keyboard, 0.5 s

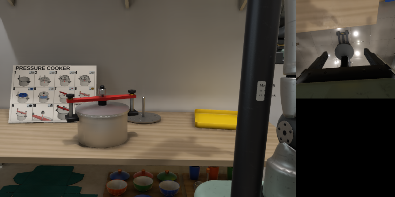R 407 200 1060, 0 100 0, 100 0 -1, 110. Base. Camera 498, 0 23 97, 100 -2 0

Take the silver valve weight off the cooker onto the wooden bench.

> r20
